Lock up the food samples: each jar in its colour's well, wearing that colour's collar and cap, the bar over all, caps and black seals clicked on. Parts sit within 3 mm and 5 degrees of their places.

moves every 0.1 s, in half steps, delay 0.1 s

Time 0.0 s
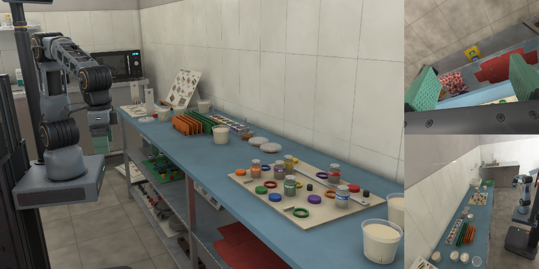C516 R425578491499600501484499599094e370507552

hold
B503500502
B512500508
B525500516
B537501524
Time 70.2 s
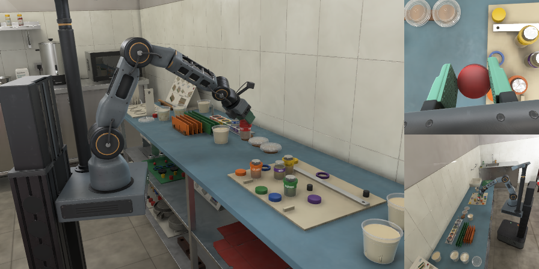C516 R537590583558573534551500414043e436514543

B445504429
B450503436
B456503444
B463502454
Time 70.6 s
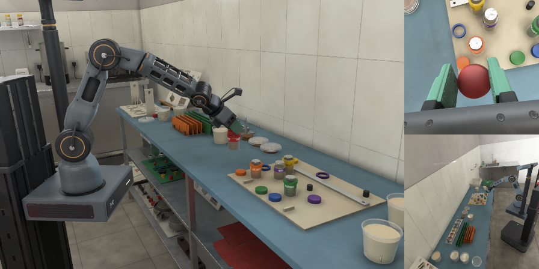C516 R524590557564573524535500406043e415514535

R500500503 B472501465
B482501478
B492501489
R502500501500498500500 B495501502
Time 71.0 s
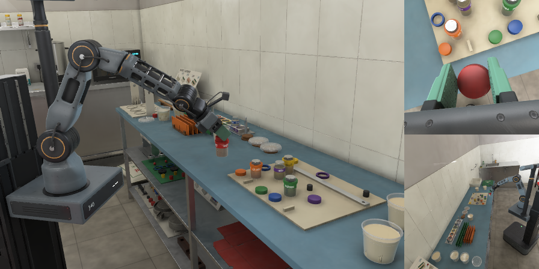C516 R515590545566573517526500403043e407514533

B489501515
B480500528
R496498502 B471500542
R497500503 B463499554
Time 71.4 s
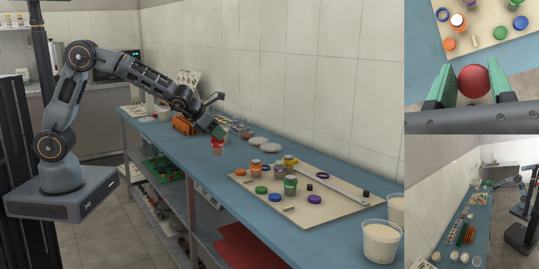C516 R509590554564573521532500405043e399514538

R497500503 B456498563
B450497572
R499498502 B445496577
B442496581
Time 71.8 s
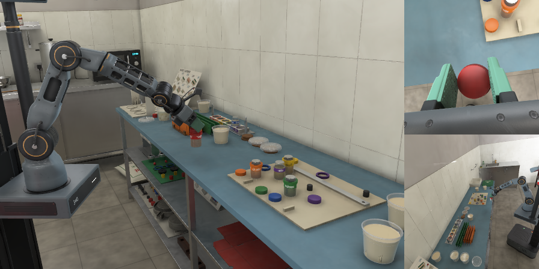C516 R484591584560573532548500412043e378514549

B441495583
B441495582
B443495578
B446496572
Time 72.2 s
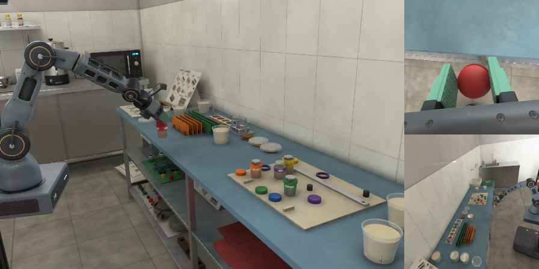C516 R439590619549573547569500428043e349514557

B451496565
B457497556
B465497546
R504500498 B473498534
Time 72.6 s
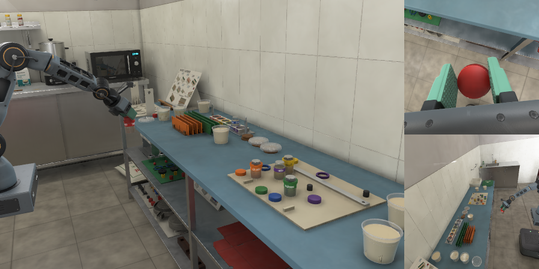C516 R404590635540573555581500441043e327514558

R504500498 B482498521
B492499508
R504500498
hold
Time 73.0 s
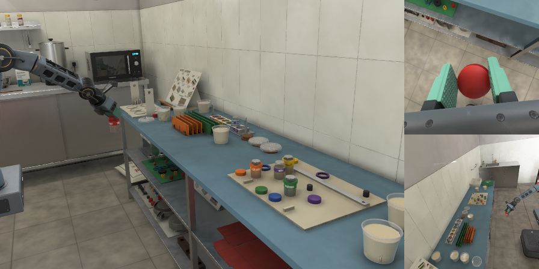C516 R397590637538573556583500445043e322514558

hold
hold
hold
B500500500
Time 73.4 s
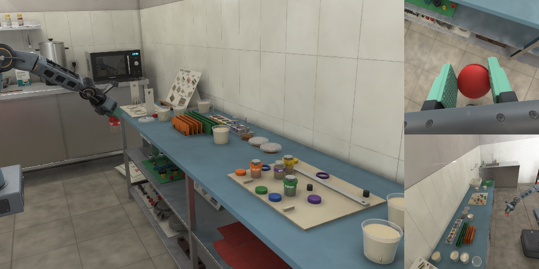C516 R397590637538573556583500445043e322514558

hold
B503500504
B511500515
B521501529
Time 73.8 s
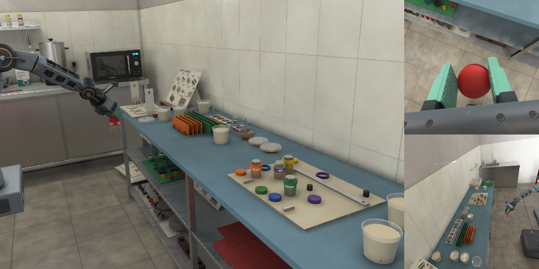C516 R397590638538573557584500445043e324514559

B530501544
R500500503 B538502555
R497500503 B545503564
B550504571
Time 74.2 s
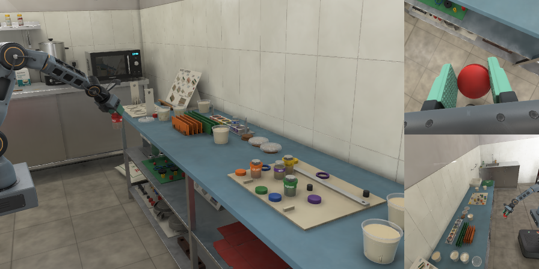C516 R394590658530573561590500456043e332514572

B554504575
B558505578
B559505580
B558505579
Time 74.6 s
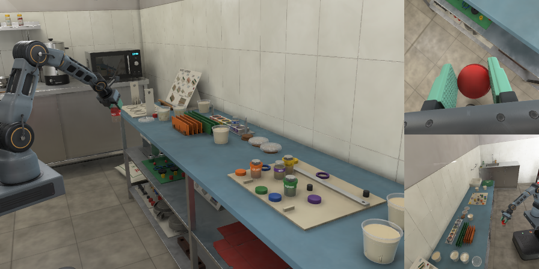C516 R382590692516573566597500477043e341514595

B556505575
B553504569
B548504561
B541503552
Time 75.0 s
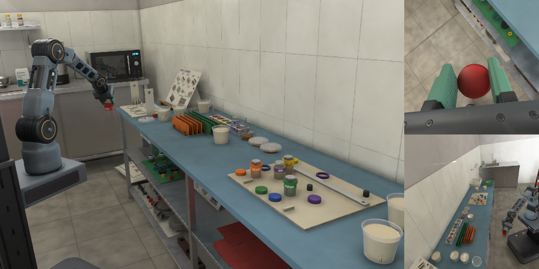C516 R364590722501573568600500499043e345514617

B533502542
R501498498 B524502529
B515501518
R501498498 B507501506
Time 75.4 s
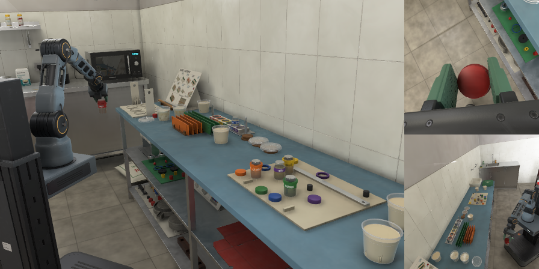C516 R351590737493573567599500511043e345514628

R503498497 B506501493
B513501482
B524500469
R505502504 B533500455
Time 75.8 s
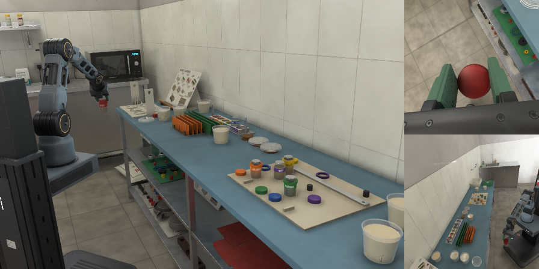C516 R357590740495573568600500508043e349514633

B541499442
B548498431
B554496423
R503500500 B559496418
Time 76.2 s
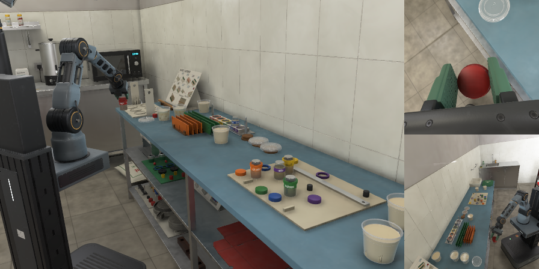C516 R391590751506573568600500492043e367514647

B561495417
R503500500 B562495417
B561495418
B559495423
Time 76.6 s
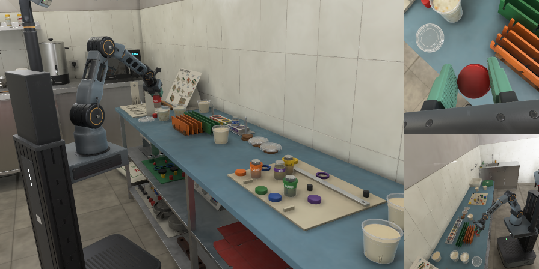C516 R442590755521573565595500469043e395514660

B554495428
R498498499 B548496437
B541497449
R496498499 B533498461
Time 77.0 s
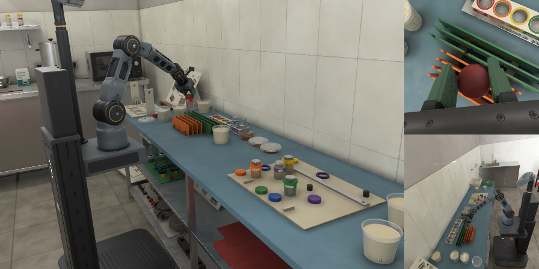C516 R489590749535573558586500449043e418514666

B524498472
R497498500 B514498484
R496498502
hold
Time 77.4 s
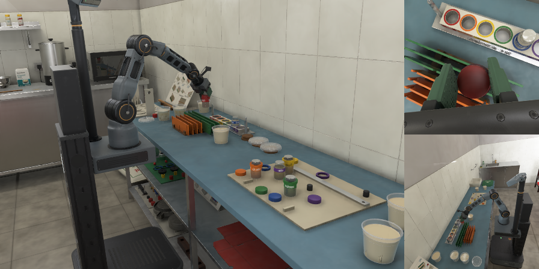C516 R502590746538573556583500444043e426514667

hold
hold
hold
hold
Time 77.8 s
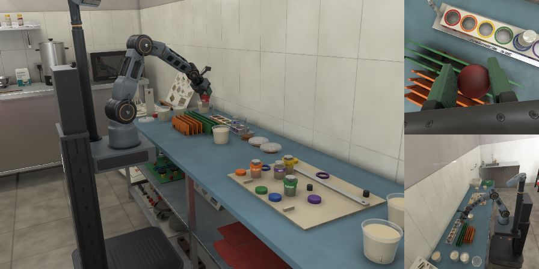C516 R501590746538573556583500444043e426514667

R504504511 B500500500
R508510528500498500500
R517518554500494500500
R522524575500492500500
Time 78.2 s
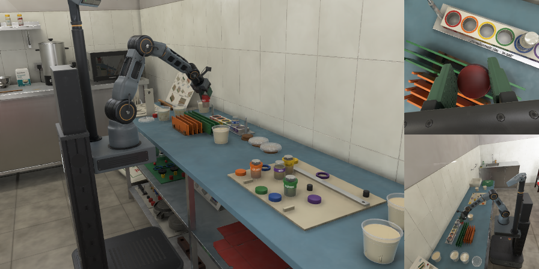C516 R502592750537574557584500445043e429517671

R526532589500492500500
R525538596501492498500
R525542596503492500500
R525544593503494500500
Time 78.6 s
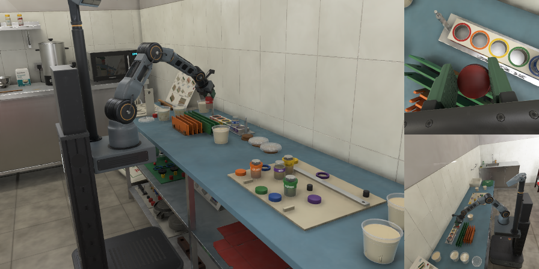C516 R507599769534574559587500451043e438529685

R526548589501494498500
R523550586501494498500
R521546574500494500500
R517540557
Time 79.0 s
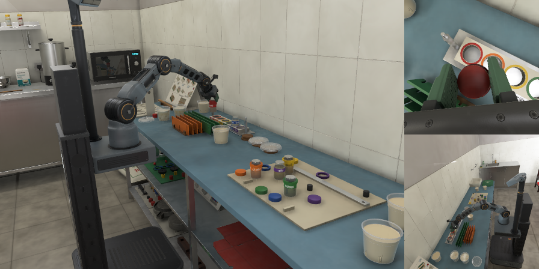C516 R512610788531574560589500454043e445548697

R511528536501496498500
R506518521
R503506508
R500502503
